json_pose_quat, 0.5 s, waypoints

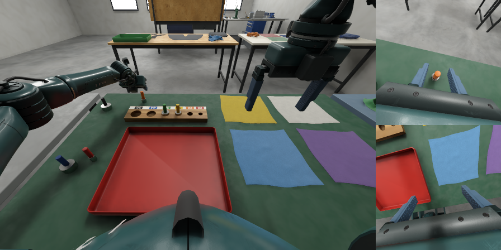R 365 -201 258, 0 0 -100, 0 -100 0, 110. L 768 257 90, 71 0 -70, 0 -100 0, 48. Base. Head 0 43. Camera 112 0 430, 73 0 -68, 0 -100 0
{"right": {"position": [0.365, -0.201, 0.258], "rotation": [0.000, 1.000, 0.000, 0.000], "gripper": 0.110}, "left": {"position": [0.768, 0.257, 0.090], "rotation": [0.002, -0.922, 0.000, -0.387], "gripper": 0.048}, "base": [0.000, 0.000, 0.000], "head": [0.001, 0.751]}

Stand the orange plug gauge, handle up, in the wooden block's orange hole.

{"left": {"position": [0.768, 0.257, 0.083], "rotation": [0.003, -0.922, 0.000, -0.388], "gripper": 0.041}, "head": [-0.006, 0.748]}
